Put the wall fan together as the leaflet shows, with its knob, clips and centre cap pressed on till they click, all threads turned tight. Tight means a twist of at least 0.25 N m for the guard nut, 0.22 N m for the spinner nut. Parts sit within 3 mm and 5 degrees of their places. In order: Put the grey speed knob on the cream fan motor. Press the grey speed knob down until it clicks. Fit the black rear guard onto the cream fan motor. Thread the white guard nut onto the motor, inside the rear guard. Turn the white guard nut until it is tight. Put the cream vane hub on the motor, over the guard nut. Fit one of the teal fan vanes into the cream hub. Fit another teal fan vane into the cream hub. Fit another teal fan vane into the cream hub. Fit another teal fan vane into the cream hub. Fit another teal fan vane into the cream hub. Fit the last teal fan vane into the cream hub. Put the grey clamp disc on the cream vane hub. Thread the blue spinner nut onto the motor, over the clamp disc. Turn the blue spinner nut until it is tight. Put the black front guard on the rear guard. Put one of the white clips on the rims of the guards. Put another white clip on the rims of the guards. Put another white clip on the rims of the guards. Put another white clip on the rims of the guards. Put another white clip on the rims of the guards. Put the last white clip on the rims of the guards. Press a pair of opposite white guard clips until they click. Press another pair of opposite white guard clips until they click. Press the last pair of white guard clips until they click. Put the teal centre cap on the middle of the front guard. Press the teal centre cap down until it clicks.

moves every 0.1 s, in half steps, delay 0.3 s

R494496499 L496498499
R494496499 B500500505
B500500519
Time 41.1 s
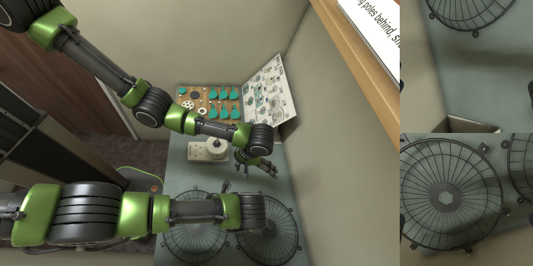C559 R513671272500600500595500468126t500425646i512574647m488574647e446588262 L554670310545588485417548528126t500575645i512426647m488426647e461610341

B500500537
B500500552
B500500561
B500500563
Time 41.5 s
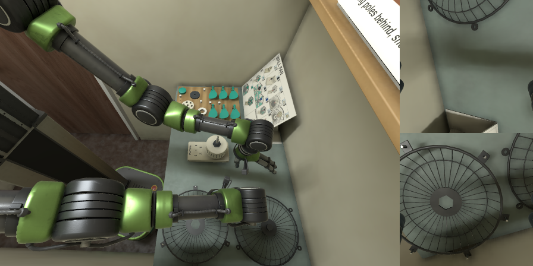C559 R515671280500600500596500473126t500425646i512574647m488574647e449588267 L554670320546588487415548524126t500575645i512426647m488426647e459610347

B500500559
B500500549
B500500534
B500500516
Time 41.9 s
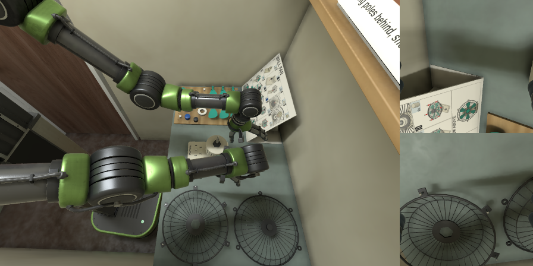C559 R519671309500600500600500491126t500425646i512574647m488574647e457588283 L550670355547588495412548508126t500575645i512426647m488426647e452610363

hold
hold
hold
hold
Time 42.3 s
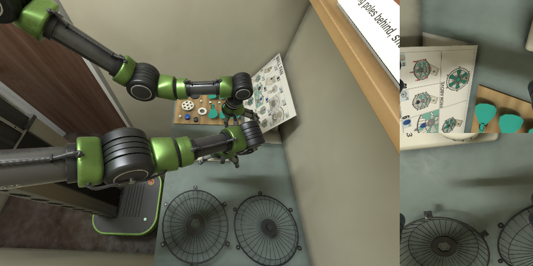C559 R519671318500600500600500497126t500425646i512574647m488574647e459588289 L547670366548588498412548502126t500575645i512426647m488426647e449610369

hold
L482506509501510503500t500492500i500508500m500508500
L468514517501520507500t500488500i500512500m500512500
L451522529502532510500t500489500i500511500m500511500
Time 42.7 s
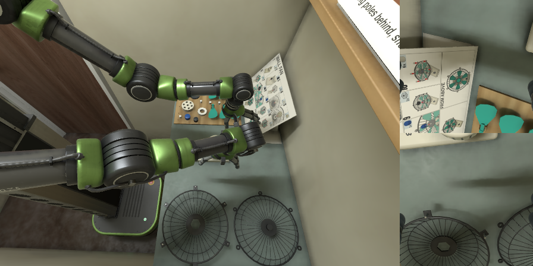C559 R519671318500600500600500497126t500425646i512574647m488574647e459588289 L548670366548588499412548502126t500575645i512426647m488426647e449610369

L441528537503540513500t500489500i500511500m500511500
L436530541503546515500t500489500i500511500m500511500
L432534544503548515500t500489500i500511500m500511500
L433532542506548514500t500489500i500511500m500511500
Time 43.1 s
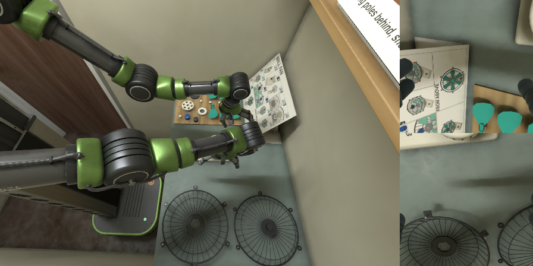C559 R519671318500600500600500497126t500425646i512574647m488574647e459588289 L542673370543590492411544516104t500561646i512440647m488440647e446613371

L433534542506546514500t500489500i500511500m500511500
L434532540509546514500t500489500i500511500m500511500
L432534541509548514500t500489500i500511500m500511500
L432534541509548514500t500489500i500512500m500512500
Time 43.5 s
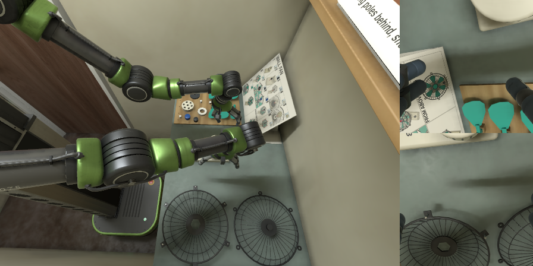C559 R519671318500600500600500497126t500425646i512574647m488574647e459588289 L531679377533593485416536540076t500547646i512454647m488454647e441617373

L432534541510548512500t500488500i500512500m500512500
L432534541511546513500t500496499i500503499m500503499
L433534542512546511500t500486497i500511498m500511498
L432534539513548509500t500496499i500503499m500503499
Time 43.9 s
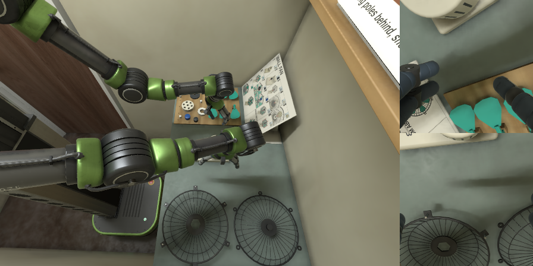C559 R519671318500600500600500497126t500425646i512574647m488574647e459588289 L520685383521596481427528562049t500534646i512468647m488468647e435621375

L432534539513548509500t500488497i500509498m500509498
L432534539514548507500t500503501i500499501m500499501
L432532539514546507500
L432534539515546506500
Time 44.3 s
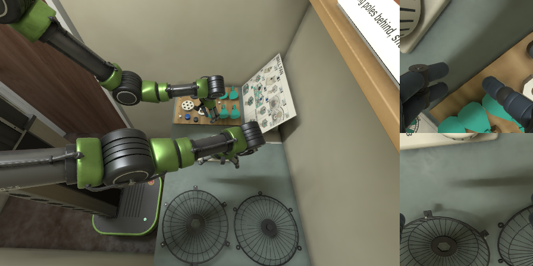C559 R519671318500600500600500497126t500425646i512574647m488574647e459588289 L510691390511598484445520581032t500524644i512475645m488475645e427625375

L435532539515546506500
L442528533513540505500
L453522525512532504500
L469514516508520502500
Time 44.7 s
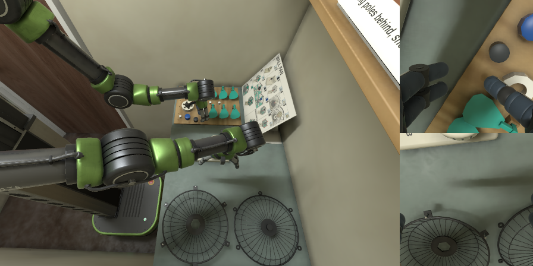C559 R519671318500600500600500497126t500425646i512574647m488574647e459588289 L499697397504599489467512594037t500528645i512473647m488473647e417629375

hold
hold
hold
hold
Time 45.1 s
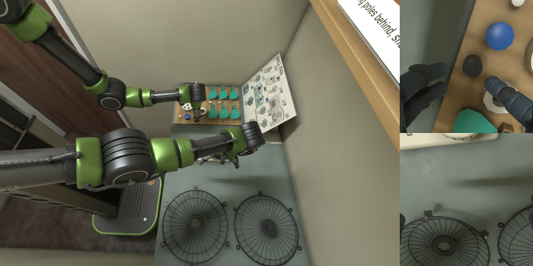C559 R519671318500600500600500497126t500425646i512574647m488574647e459588289 L493700401501600494481506598037t500528645i512473647m488473647e411631374

hold
hold
L496496495
hold
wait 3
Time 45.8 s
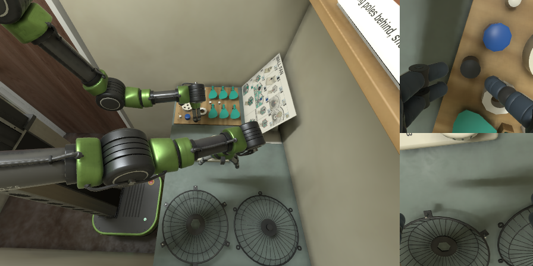C559 R519671318500600500600500497126t500425646i512574647m488574647e459588289 L493700401501600494481506598037t500528645i512473647m488473647e411631374

L500514504
L502530510
L502546510
L501550507
L499546502
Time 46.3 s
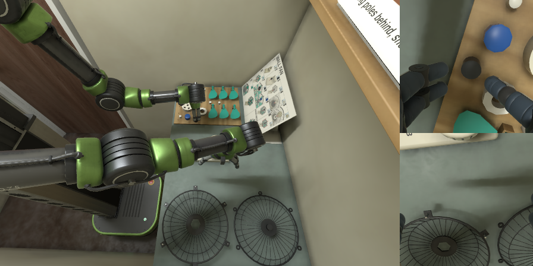C559 R519671318500600500600500497126t500425646i512574647m488574647e459588289 L493701401501600494481506598037t500528645i512473647m488473647e411631374

L498536499
L498522499
hold
hold
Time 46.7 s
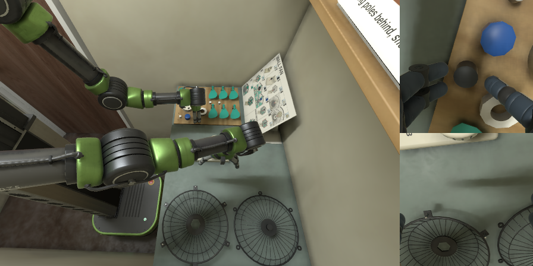C559 R519671318500600500600500497126t500425646i512574647m488574647e459588289 L494709402501600494481506598037t500528645i512473647m488473647e413630375

hold
hold
Lt500496500i500505500m500505500
hold
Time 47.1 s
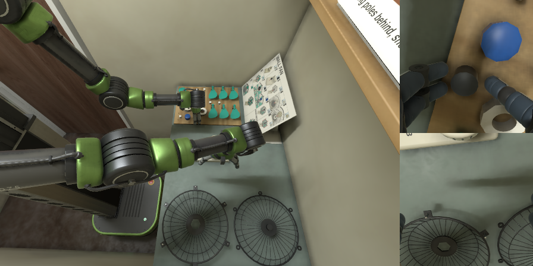C559 R519671318500600500600500497126t500425646i512574647m488574647e459588289 L494711402501600494481506598037t500528645i512473647m488473647e414630375

Lt500496500i500505500m500505500
Lt500496500i500505500m500505500
Lt500496500i500505500m500505500
Lt500496500i500505500m500505500
Lt500496500i500505500m500505500
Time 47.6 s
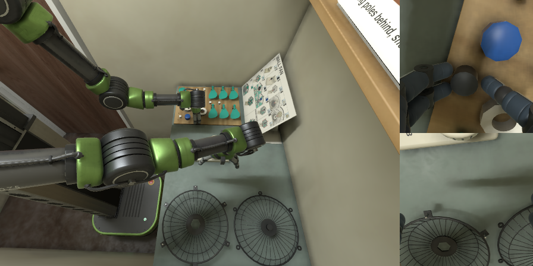C559 R519671318500600500600500497126t500425646i512574647m488574647e459588289 L494711402501600494481506598027t500523645i512479647m488479647e414630375

Lt500499500i500501500m500501500
Lt500495498i500504498m500504498
Lt500490496i500507497m500507497
Lt500487495i500510496m500510496
Li500509497
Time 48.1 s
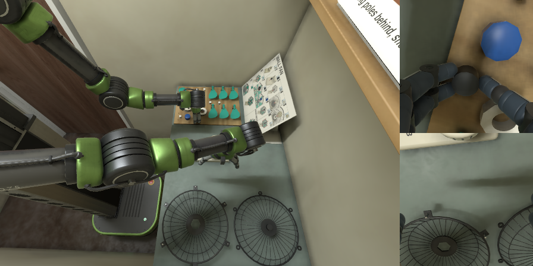C559 R519671318500600500600500497126t500425646i512574647m488574647e459588289 L494711402501600494481506598022t500521646i512482647m488482647e414630375

L496484494i500509497
L496460487501502498500
L493446461501504498500
L491452426500508500500
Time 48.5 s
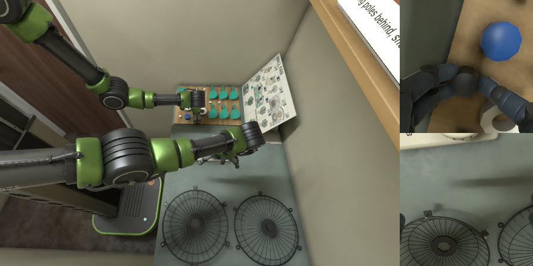C559 R519671318500600500600500497126t500425646i512574647m488574647e459588289 L494711402501600494481506598019t500519645i512483646m488483646e414630375

L488466393500510500500
L486478374500512500500
L484484366498514499500
L485484364497514501500
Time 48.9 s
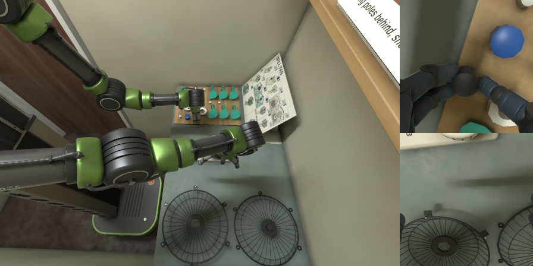C559 R519671318500600500600500497126t500425646i512574647m488574647e459588289 L493704395501600494483506598019t500519645i512483646m488483646e409632372

L484486366497514501500
L485486368499514502500
L485488380500512500500
L487490399500510500500
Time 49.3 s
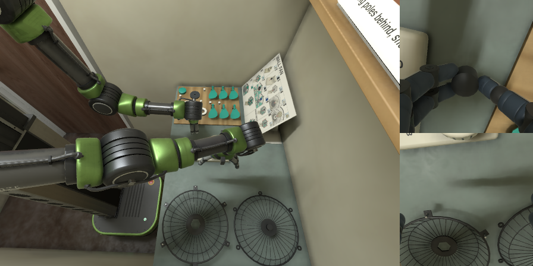C559 R519671318500600500600500497126t500425646i512574647m488574647e459588289 L491701374501600494491506599019t500519645i512483646m488483646e406632368

L490492427
L494496459497504501500
hold
L496498494
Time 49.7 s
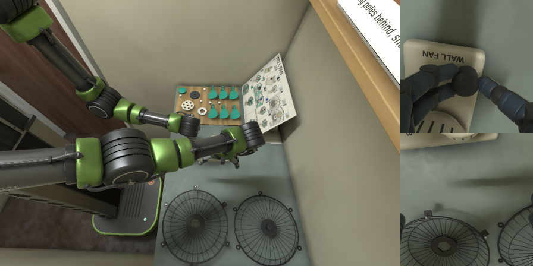C559 R519671318500600500600500497126t500425646i512574647m488574647e459588289 L489699356501600495497505600019t500519645i512483646m488483646e406632364

hold
hold
L511498497501500498500
L523498494
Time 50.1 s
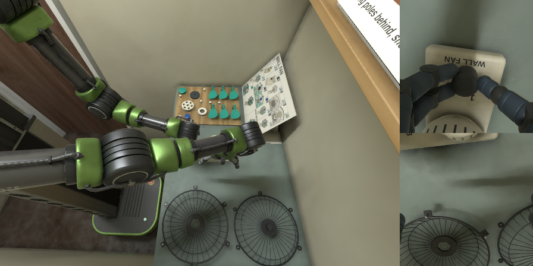C559 R519671318500600500600500497126t500425646i512574647m488574647e459588289 L489699352500600494498506600019t500519645i512483646m488483646e407632364

L531498491503500499500
L530496493503500499500
L521498495
L511496497501500498500
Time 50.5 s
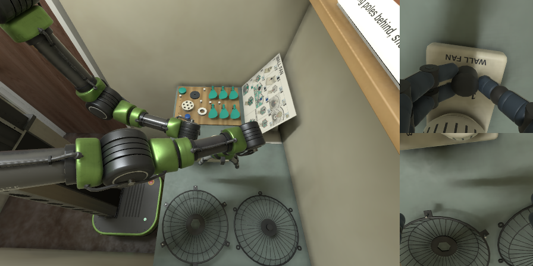C559 R519671318500600500600500497126t500425646i512574647m488574647e459588289 L491699352501600494498506600019t500519645i512483646m488483646e409631363

hold
L498498499
hold
hold
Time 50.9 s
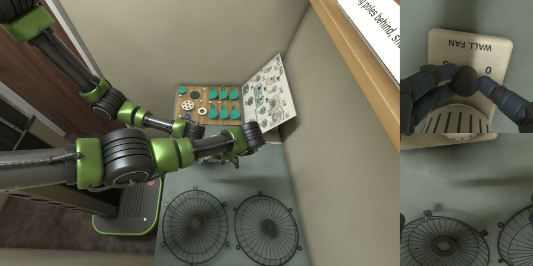C559 R519671318500600500600500497126t500425646i512574647m488574647e459588289 L494699351501600495498505600019t500519645i512483646m488483646e412630362

hold
hold
hold
hold
L498502499
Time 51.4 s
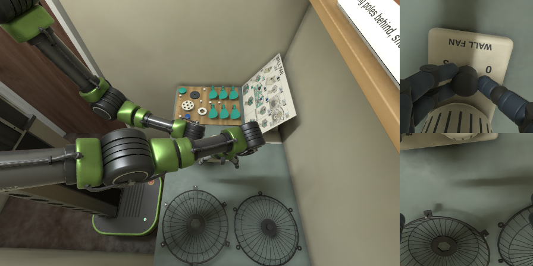C559 R519671318500600500600500497126t500425646i512574647m488574647e459588289 L494699351501600495498505600019t500519645i512483646m488483646e412630362

L497506501
L498510499
L498514499
L498514499
L498512499
L498508499
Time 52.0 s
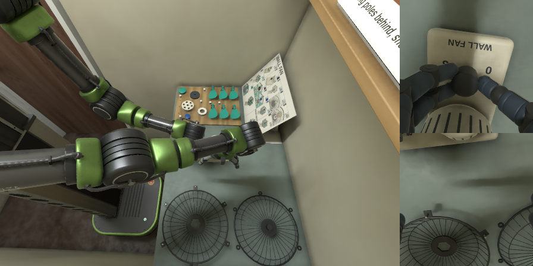C559 R519671318500600500600500497126t500425646i512574647m488574647e459588289 L494700351501600495498505600019t500519645i512483646m488483646e412630362

L498506499
L498504499
L498502499
L498502499
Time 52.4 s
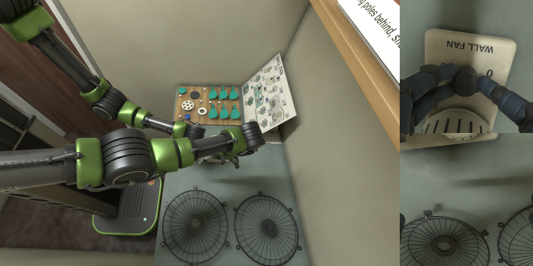C559 R519671318500600500600500497126t500425646i512574647m488574647e459588289 L494702351501600495498505600019t500519645i512483646m488483646e412630362

L498504499
L498504499
L498506499
L497506501
